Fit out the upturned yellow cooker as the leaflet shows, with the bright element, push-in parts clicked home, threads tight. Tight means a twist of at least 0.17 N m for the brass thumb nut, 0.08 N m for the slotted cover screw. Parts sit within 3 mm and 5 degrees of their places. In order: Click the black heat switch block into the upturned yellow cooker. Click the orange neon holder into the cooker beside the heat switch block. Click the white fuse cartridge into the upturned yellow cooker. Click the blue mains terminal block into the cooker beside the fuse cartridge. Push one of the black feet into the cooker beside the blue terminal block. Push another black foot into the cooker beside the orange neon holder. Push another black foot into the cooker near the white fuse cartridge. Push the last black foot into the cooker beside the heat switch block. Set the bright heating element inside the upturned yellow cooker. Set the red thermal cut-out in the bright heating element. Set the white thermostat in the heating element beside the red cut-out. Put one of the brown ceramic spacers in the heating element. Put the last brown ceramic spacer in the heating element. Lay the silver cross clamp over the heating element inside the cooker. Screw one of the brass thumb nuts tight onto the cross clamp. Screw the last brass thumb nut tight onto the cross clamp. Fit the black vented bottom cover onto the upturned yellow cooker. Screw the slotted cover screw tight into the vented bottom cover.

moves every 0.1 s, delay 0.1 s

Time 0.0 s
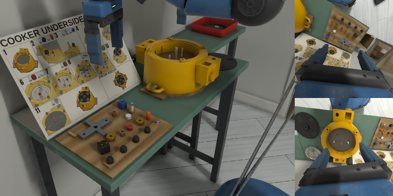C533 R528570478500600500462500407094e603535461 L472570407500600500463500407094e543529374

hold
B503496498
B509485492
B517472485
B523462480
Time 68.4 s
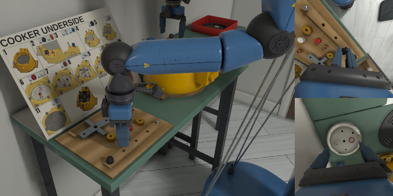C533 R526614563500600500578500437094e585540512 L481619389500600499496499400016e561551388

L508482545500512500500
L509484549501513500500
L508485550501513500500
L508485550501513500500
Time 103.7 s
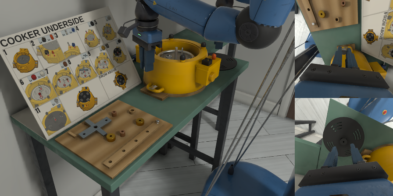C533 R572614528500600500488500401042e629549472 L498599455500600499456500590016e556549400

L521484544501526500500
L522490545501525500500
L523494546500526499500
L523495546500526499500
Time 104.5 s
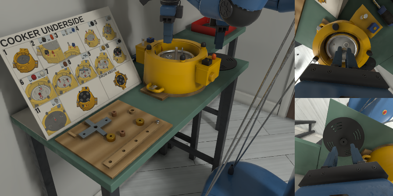C533 R572614528500600500488500401042e629549472 L516595491500600499524501597016e552544420

L501523503
L500522500
L500517499
L500511500
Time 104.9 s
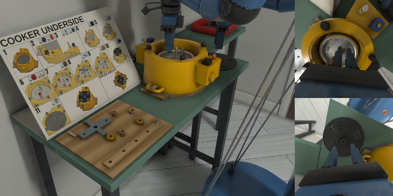C533 R572614528500600500488500401042e629549472 L517604491500600500525500597016e552544420

L500505500
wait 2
L500500500
hold
L500502499
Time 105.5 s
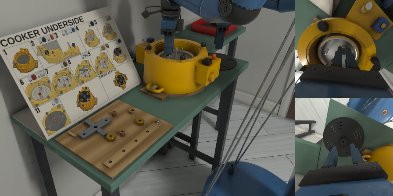C533 R572614528500600500488500401042e629549472 L517606491500600500525500597016e552544420

L500505499500500499500
L500507499
L499506500500500500500
hold
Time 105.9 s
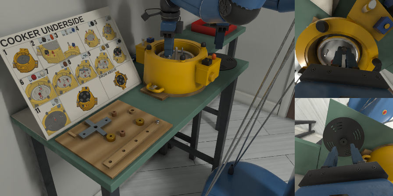C533 R572614528500600500488500401042e629549472 L517608491501600500525500597016e552543420

L500501500
hold
hold
L500501500500500500510
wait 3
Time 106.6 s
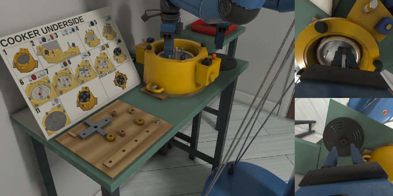C533 R572614528500600500488500401042e629549472 L516608491500600500525500597016e552543420

hold
hold
L500493500
L500483499
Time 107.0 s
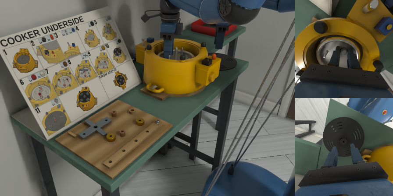C533 R572614528500600500488500401042e629549472 L516608491500600500525500597026e552543420

L499472497500499500500
L496463494500497500500
L489466485500490500500
L480480471499481500500
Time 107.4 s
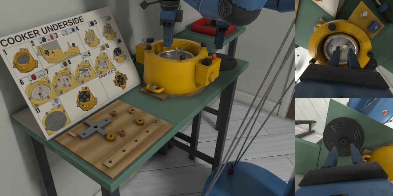C533 R572614528500600500488500401042e629549472 L514594488500600500518500598026e552544418

L474493461499475500500
L472500459500474500500
L472507460500474500500
L473514461500474500500
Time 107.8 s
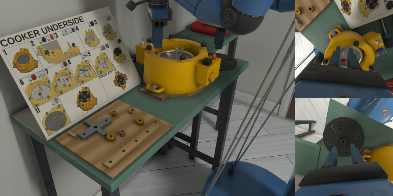C533 R572614528500600500488500401042e629549472 L502593470500600500479500598026e551547409

L474518462500474500500
L475520463499474500500
L474521463499474501500
L474521463499474501500
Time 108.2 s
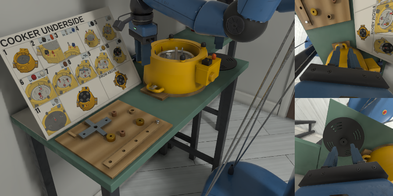C533 R572614528500600500488500401042e629549472 L490602453501600500442500581026e551548402

L474520463500474500500
L474520463500474501500
L475520463500475501500
L475520463500475500500
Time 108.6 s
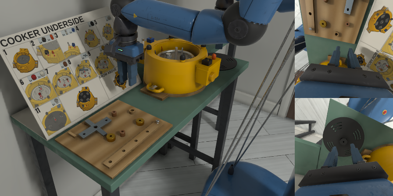C533 R572614528500600500488500401042e629549472 L477612435501600501412500548026e548548398

L477519468499477500500
L482518475499482501500
L489517484500488501500
L495517493
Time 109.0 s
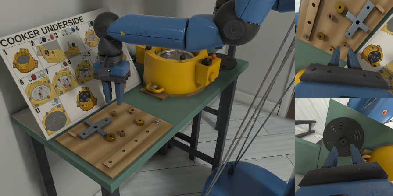C533 R572614528500600500488500401042e629549472 L470620425500600501403500526026e544547397

L499513498
hold
hold
hold
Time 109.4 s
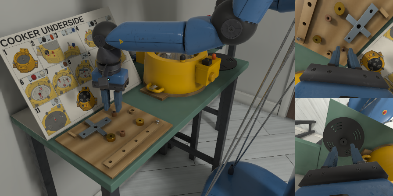C533 R572614528500600500488500401042e629549472 L470623425500600500403500525026e543547397

hold
L500508500
L500515500
L500514500
L500510500
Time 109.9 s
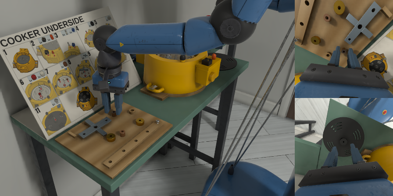C533 R572614528500600500488500401042e629549472 L470627425500600500403500525026e542547398

L500505500
hold
hold
L501500500499500500474
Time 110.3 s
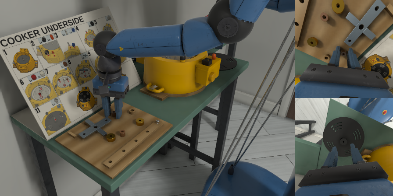C533 R572614528500600500488500401042e629549472 L470629425500600500403500525026e541546398

hold
L500500500500500500500
hold
hold
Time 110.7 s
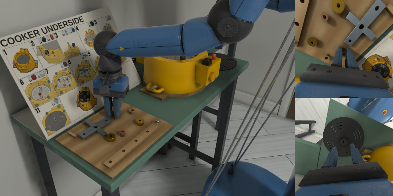C533 R572614528500600500488500401042e629549472 L470629425500600500403500525015e541546398

hold
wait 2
L500495500
L501489501
L504479505500501500500
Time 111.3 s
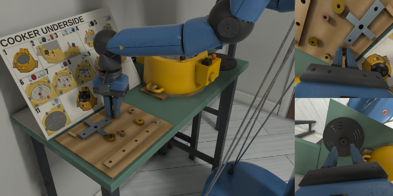C533 R572614528500600500488500401042e629549472 L470627425500600500403500525014e542547398

L509470511500502500500
L518469521500503500500
L526473530500505500500
L529475534500506499500
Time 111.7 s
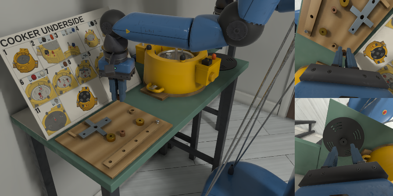C533 R572614528500600500488500401042e629549472 L477614434499600500405499530014e549548397

L529475535500506499500
L529475535500506499500
L529476534500506499500
L530476535501506500500
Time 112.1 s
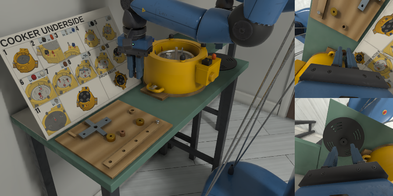C533 R572614528500600500488500401042e629549472 L490603449500600499408500539014e553549400

L530477536501506500500
L531482537500506499500
L532488538500506499500
L532493539500506500500
